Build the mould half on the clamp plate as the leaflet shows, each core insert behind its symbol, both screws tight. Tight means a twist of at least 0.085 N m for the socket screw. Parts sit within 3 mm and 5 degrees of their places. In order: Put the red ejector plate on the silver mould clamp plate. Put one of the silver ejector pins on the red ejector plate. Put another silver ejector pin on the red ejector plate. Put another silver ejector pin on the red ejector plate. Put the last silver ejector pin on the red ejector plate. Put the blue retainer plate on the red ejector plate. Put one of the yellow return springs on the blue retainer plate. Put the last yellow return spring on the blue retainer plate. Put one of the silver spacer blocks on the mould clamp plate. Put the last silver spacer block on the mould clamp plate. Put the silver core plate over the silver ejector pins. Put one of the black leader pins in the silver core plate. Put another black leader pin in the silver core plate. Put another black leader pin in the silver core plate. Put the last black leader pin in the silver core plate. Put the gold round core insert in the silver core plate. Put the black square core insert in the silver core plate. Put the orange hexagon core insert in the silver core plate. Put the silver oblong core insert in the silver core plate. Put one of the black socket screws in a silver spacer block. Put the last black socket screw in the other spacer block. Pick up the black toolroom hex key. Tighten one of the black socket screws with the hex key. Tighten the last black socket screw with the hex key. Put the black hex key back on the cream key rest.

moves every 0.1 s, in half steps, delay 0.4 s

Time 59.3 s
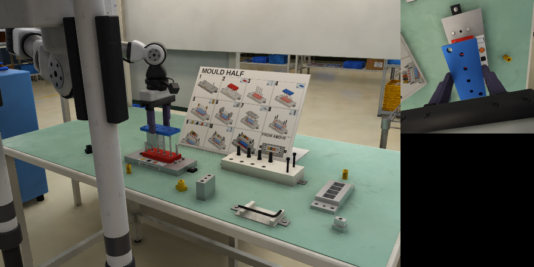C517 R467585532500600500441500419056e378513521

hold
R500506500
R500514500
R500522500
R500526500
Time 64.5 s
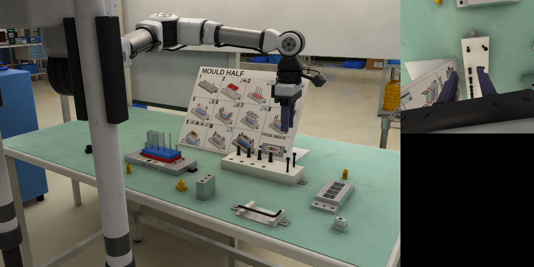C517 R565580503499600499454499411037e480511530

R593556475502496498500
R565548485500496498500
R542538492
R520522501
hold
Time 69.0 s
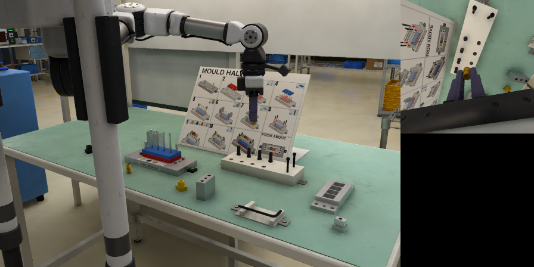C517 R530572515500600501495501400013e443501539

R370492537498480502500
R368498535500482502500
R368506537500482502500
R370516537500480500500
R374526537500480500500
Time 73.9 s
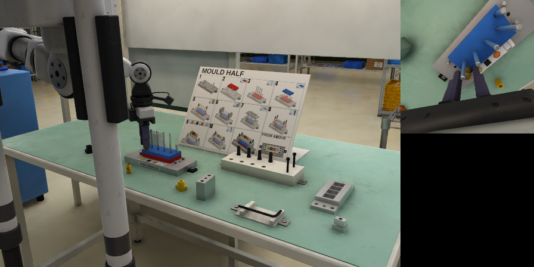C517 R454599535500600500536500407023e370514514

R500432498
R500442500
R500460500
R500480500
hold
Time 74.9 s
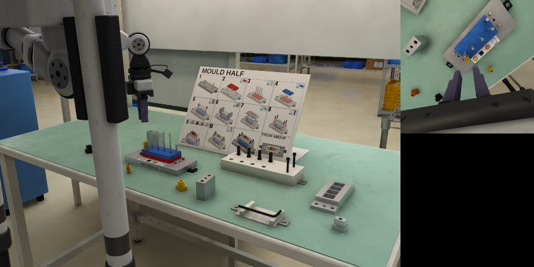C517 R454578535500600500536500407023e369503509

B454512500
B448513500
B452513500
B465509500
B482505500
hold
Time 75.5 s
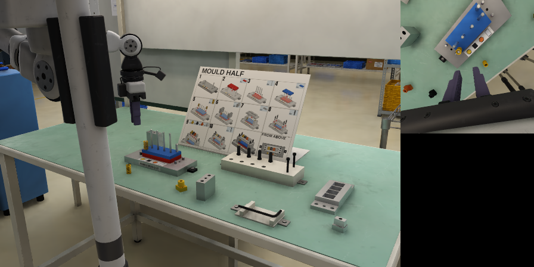C517 R445578524500600500537500407023e359503497

hold
hold
hold
hold
hold
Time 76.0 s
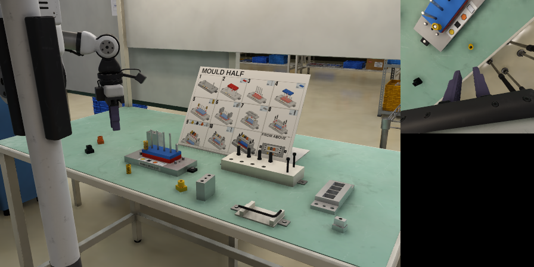C517 R437578514500600500536500407023e352503489

R508508498500500500513
R514520493
R522544491500502500500
R524564493
R522574493500502500500
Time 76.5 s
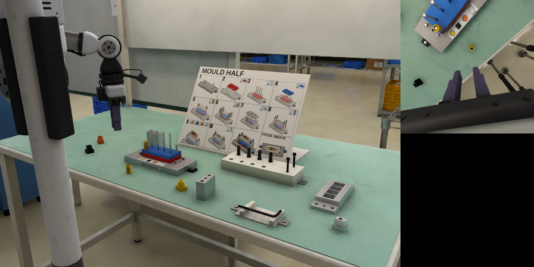C517 R437578515500600500537500407023e353504490

R516572495
R510556495
R504538498
R500518500
hold
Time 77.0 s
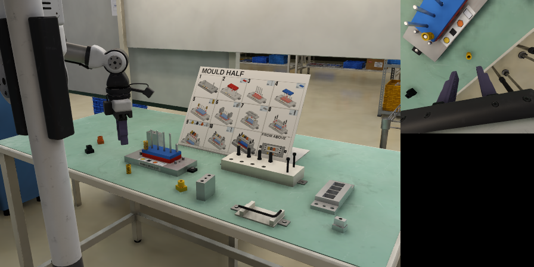C517 R442591513499600499535500406036e357511497

R500500500500502500500
R500500500
hold
hold
R502516500
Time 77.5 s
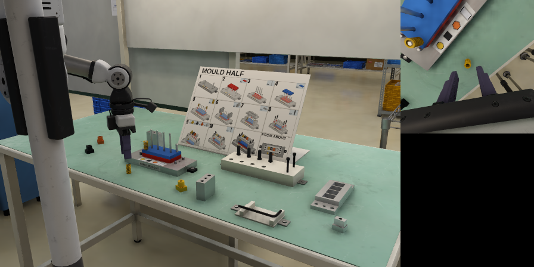C517 R443598512500600500535500406036e358513498

R504532500
R504542500
R502540500
R500534500
R500528500
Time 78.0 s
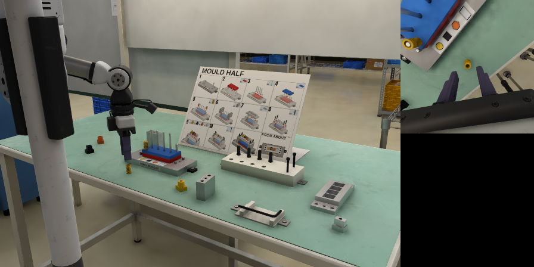C517 R443601512499600500534500406036e359515499

R500518498
hold
hold
R500500500500500498470
hold
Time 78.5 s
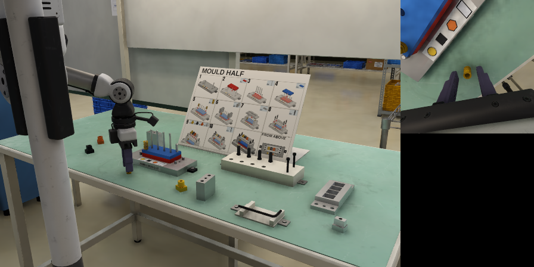C517 R444609512499600500534500406036e360519500

hold
hold
hold
hold
hold
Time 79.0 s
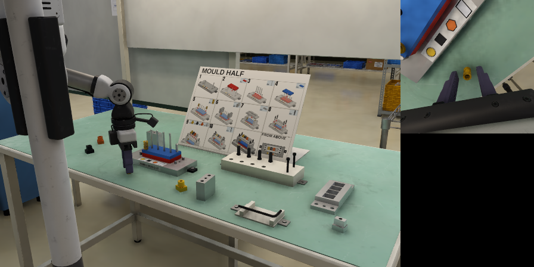C517 R444609512500600500534500406028e359520500

hold
R502482500
R506464498
R520440493
R537428488e523470515
R561418485500498502500e544468532
R581418486
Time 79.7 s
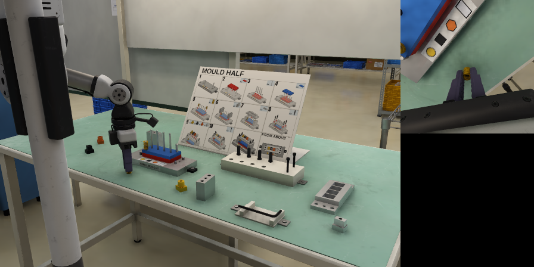C517 R444607512500600500534499406014e359518500

R596424501
R601434523
R597454551
R586476572500498498500
R562508575
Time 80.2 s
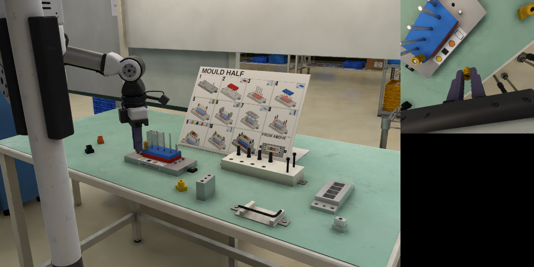C517 R457589509499600500535500406014e372510508

R539532564
R518542541
R507536520
R500522506
hold
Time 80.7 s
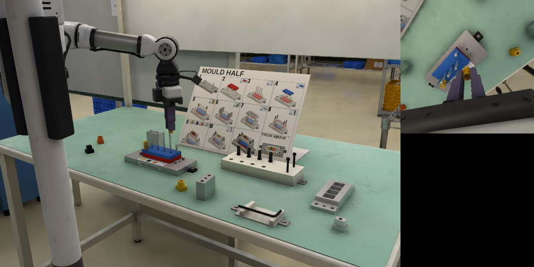C517 R478582523499600499536500407013e390510517

hold
hold
R498506500
R496510502
R498512502
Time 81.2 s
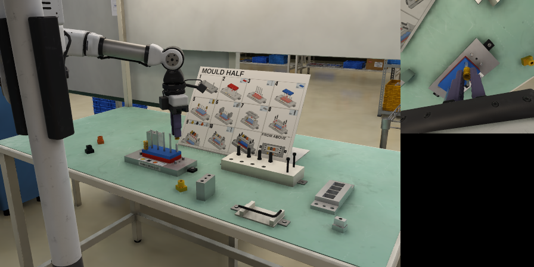C517 R480588527500600500536500407013e391513517

R500508502
R500510500
R500512500
R500512500
R500510500
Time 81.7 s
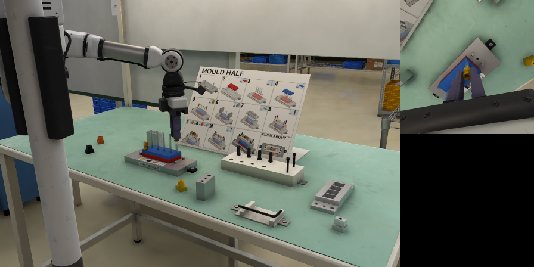C517 R479590528500600500536500407013e391514518

R500516500
R500524500
R500528500
R500526500
R500518500
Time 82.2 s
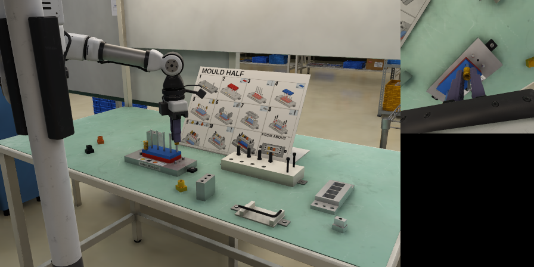C517 R479593528500600500536500407013e391515518

R500512500
hold
hold
hold
hold
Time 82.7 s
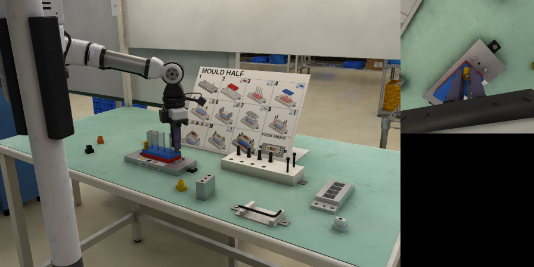C517 R479599528500600500536500407013e392518518

R500502500500500500510
hold
hold
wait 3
R500482500
R500464504500498500540
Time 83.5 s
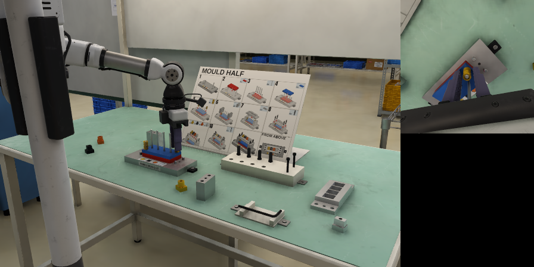C517 R479599527500600500536500407023e392518518

R503450522500494500540
R504452544500488500540
R504462580498480500540
R498474608498474500540
R482486623500470500540
R464494620500468500531
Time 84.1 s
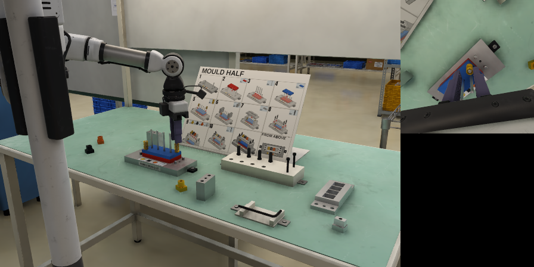C517 R479592530500600500539500408023e392515518

R440502611500468500500
R423508600502468500500
R416516582502472500500
R419522564502476500500
R438524541500482500500
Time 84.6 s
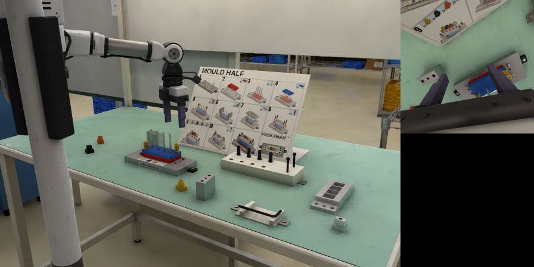C517 R474587560500600499562499421080e394515519

R461522522500488502500
R484514509
hold
hold
hold
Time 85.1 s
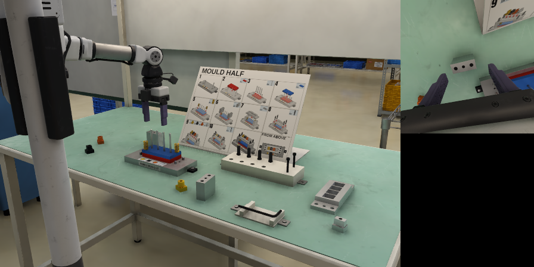C517 R457592574500600499575499434080e389518517

R500520500
R500540500502500500500
R500552500
R500546500
R500540500
R500534500
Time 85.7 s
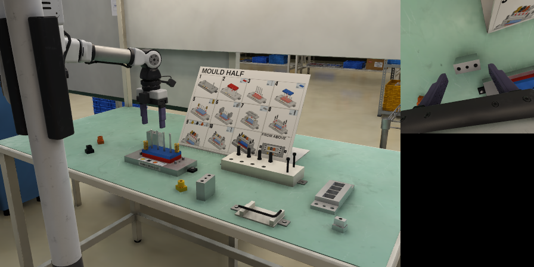C517 R456595574499600499576500435080e389519517

R500520500
hold
hold
R500500500500500500466
hold
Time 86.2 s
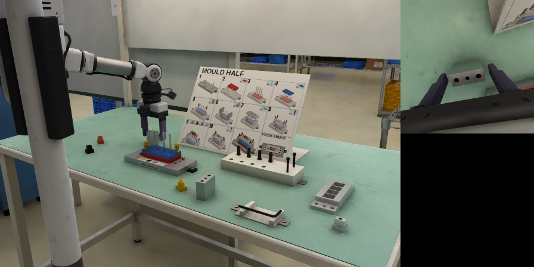C517 R456606574499600500576500435080e389525518

hold
hold
hold
hold
hold
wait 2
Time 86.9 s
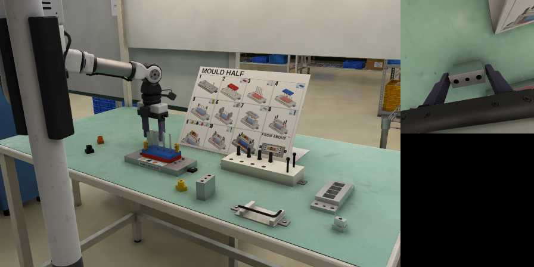C517 R456606574500600500576500435062e389525518

hold
R498486498500506500500
R494472496500514500500
R483460491500526498500e473486489
R471456481500538498500
R460460472500550500500
R458466466502558500500
R460476460500562500500
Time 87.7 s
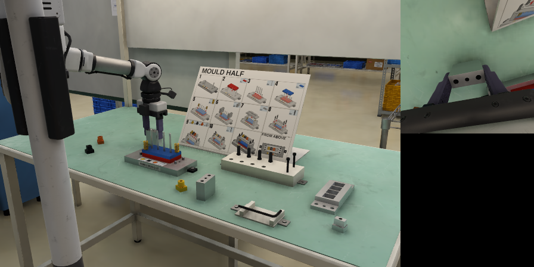C517 R455602573500600500569500428058e387523517

R466480458500562500500
R478484453500562500500
R485486451500560500500
R497490448500560500500
R505492448500562500500
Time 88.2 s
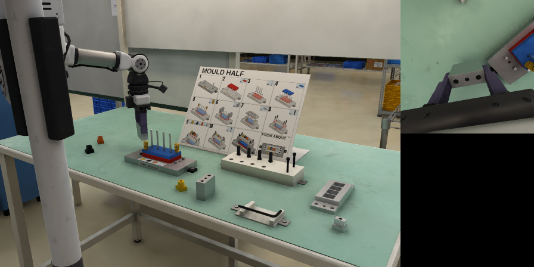C517 R445595565500600500527500404058e375519511

R517496447500562500500
R521498449500558500500
R526502455500552500500
R524506463500544500500
R521508473500532500500
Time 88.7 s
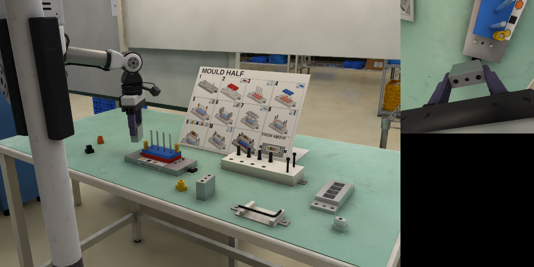C517 R445593552501600500474500403058e368517507

R513510483500522500500
R506504492
R502500496498504500500
hold
R500496500500500500500
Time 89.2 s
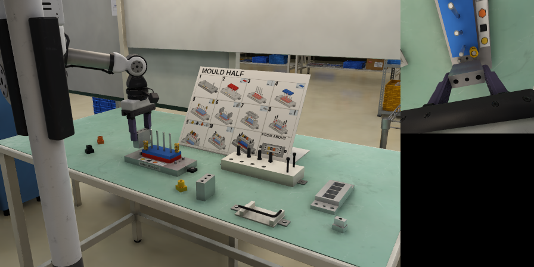C517 R450596544501600500443500418058e369518507

hold
R504498498
R510502495
R512504493
R506504496
R502504498
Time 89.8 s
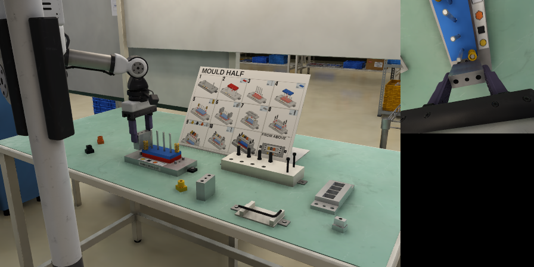C517 R450596543501600499441500419058e369518508

hold
R500502500
R500504500
R500506500
R500508498
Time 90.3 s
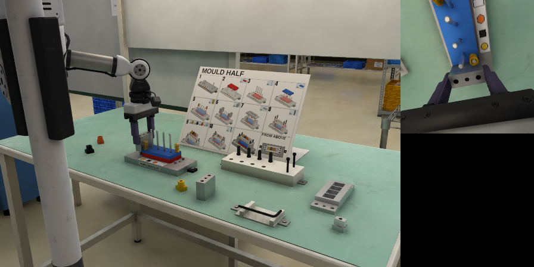C517 R452598542501600499441500419058e370519508

R500512500
R500510500
R500502500
R500498500
hold
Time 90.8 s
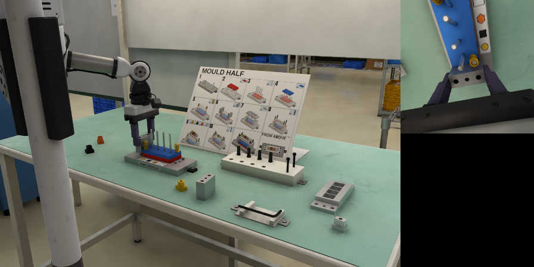C517 R452600542500600499441500419058e371520509

hold
R500502500500500500510
R500502500500500500509
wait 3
R500500500
hold
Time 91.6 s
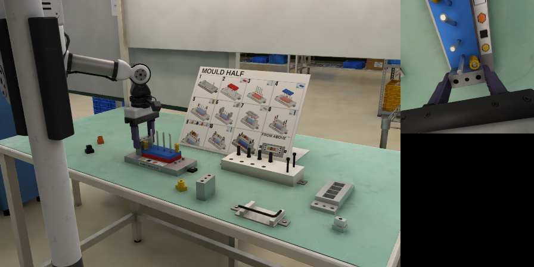C517 R452601542500600499441499419058e371521509

hold
R500482500
R500464500500500500513
R500446498
R505440490
R522434469500498500500
R541436444
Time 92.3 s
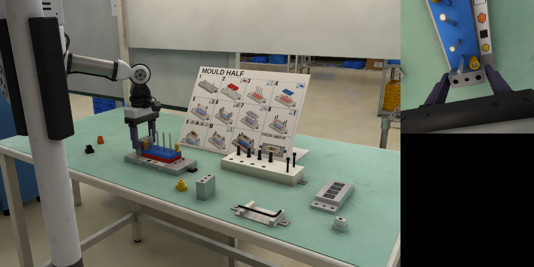C517 R452599542500600499441500419067e370519508

R558450419500496500500
R567468404500496500500e537482518
R573486396500496500500
R575496394500496500500
R575504394500496500500
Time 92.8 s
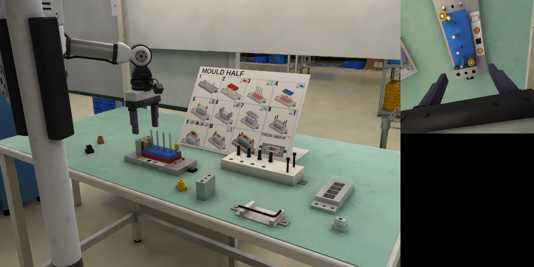C517 R456585537501600500442500418080e371512508

R575508396500496500500
R575514396498496500500
R575518396498496500500
R573524396498496500500
R571528398500496500500
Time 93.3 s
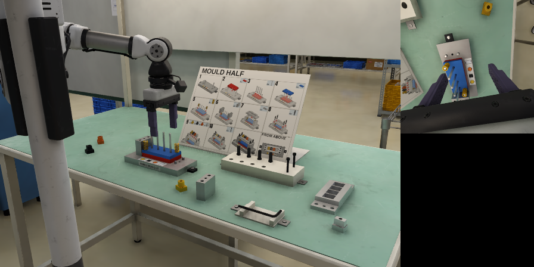C517 R475581509500600501446501416080e389508516

R563532409500496498500e613522512
R556532421500496498500e598524507
R539530444e572526502
R524524467e546518500
R509514487
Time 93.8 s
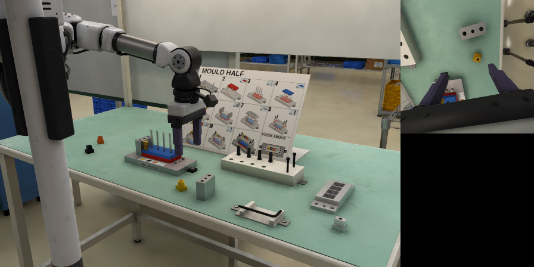C517 R493587483499600501449500414080e417510521

R504506496
hold
R500500500
hold
hold
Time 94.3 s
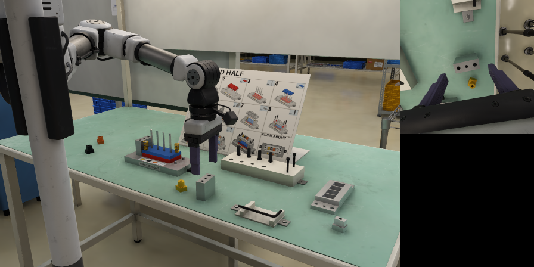C517 R500593473500600501450501413080e427513522

hold
hold
R500500502
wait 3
R500520502500498502500
R500540502498498502500
R502550502498498502500
R502544500
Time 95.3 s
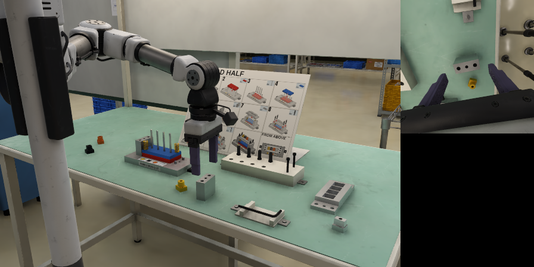C517 R500593473500600500450501413080e427513522

R500538500
R500534500
R500522500
hold
hold
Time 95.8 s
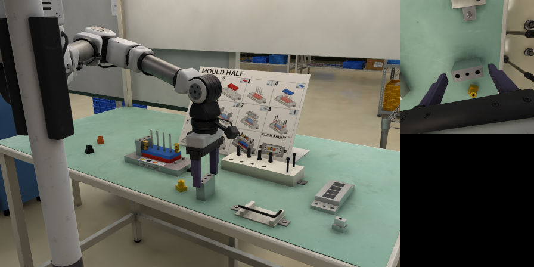C517 R501603473499600500451499413080e429519522

R500498500500500500466
hold
R500500500
hold
hold
hold
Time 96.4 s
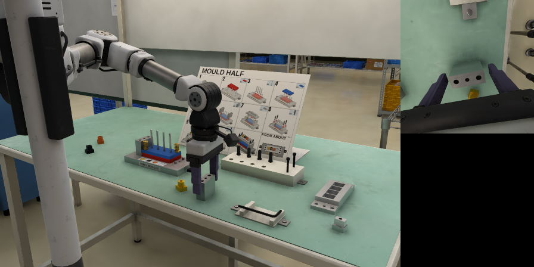C517 R501606473499600500451499413080e430520522

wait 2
R498484502
R498466506
R493444520500502500500
R484432537500504500500
R473436567502506498500
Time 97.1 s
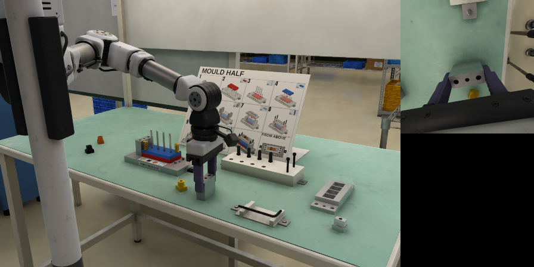C517 R501606473499600500451499413058e430520522

R465450592502506498500
R458470608500506500500
R456482614500508500500
R456496612500508500500
R458506608502508500500
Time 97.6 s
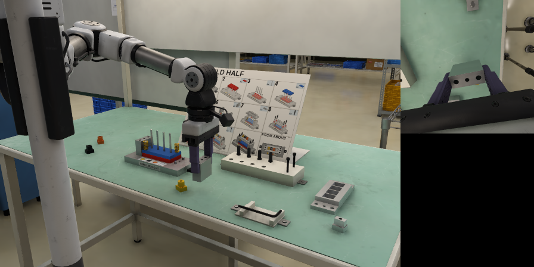C517 R497593483500600500448500414058e416512522

R463516592502506500500
R472520576502504500500
R481522551
R487520529500502500500
R495510510
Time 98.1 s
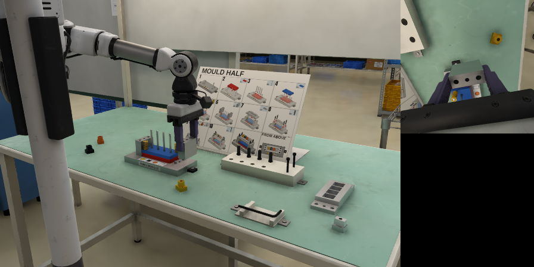C517 R486591511500600500443500418058e398512519

R498502502
hold
hold
hold
R496500504
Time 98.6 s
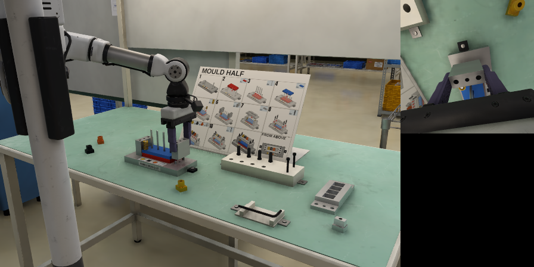C517 R483596520500600500441500419058e395514519

R492502508
R492504506
R496502502
R498502500
R500502500
R500502500
R500504500
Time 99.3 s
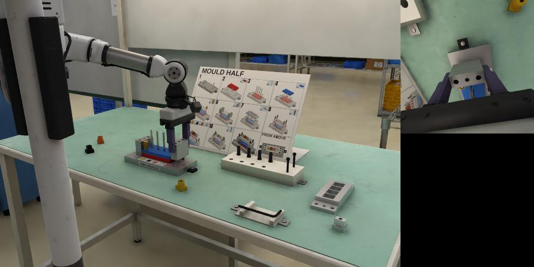C517 R481597521500600500441500419058e394515519

R500508500
R500510500
R500510500
R500504500
R500500500
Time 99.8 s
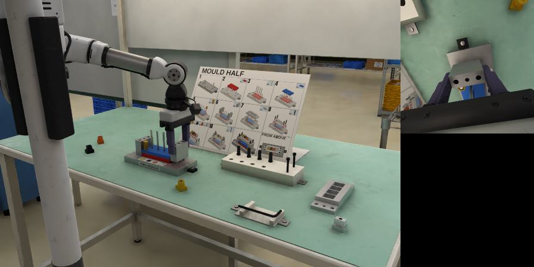C517 R481599521500600500441500419058e394516519

hold
hold
R500500500500500500510
R502500500500500500509
hold
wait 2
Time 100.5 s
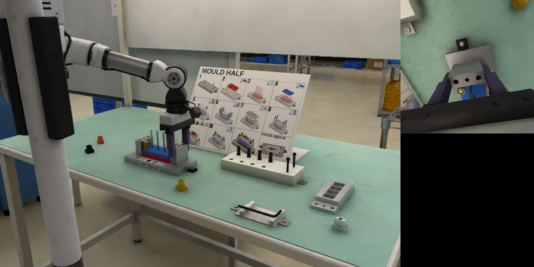C517 R481601521500600500441500419058e395517519

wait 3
R498484500
R500464500500500500513
R506446498502496500500
R516442491500490500500
R545446474500478500500
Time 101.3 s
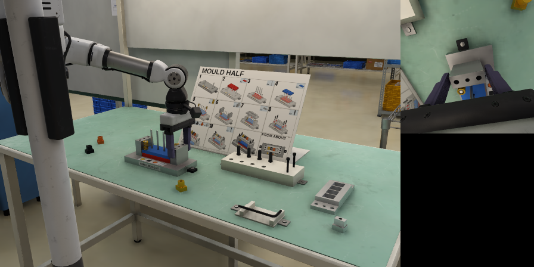C517 R482601521500600500441500419067e395516519

R576454458500464500500
R601468443500456500500
R609478440498452500500
R613486436498450500500
R615492436500450500500e622502500
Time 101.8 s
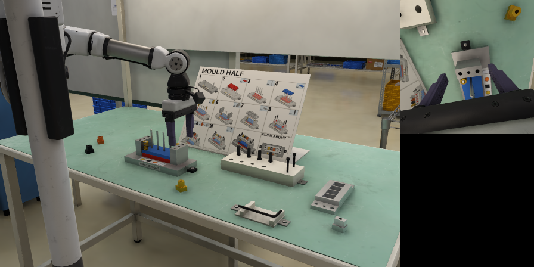C517 R487588518500600501450500413080e401509519

R615498436500450498500
R615502438500450498500
R615504438500450498500
R615506436500450500500
R613510436498450500500
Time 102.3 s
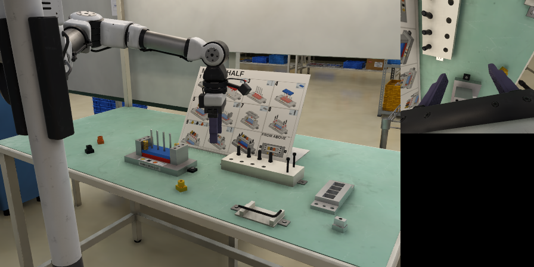C517 R512583504499600500486500401080e425508521

R613512436498450500500
R613516438500450498500
R613520438500450498500
R613526440500450498500
R609534442500450500500
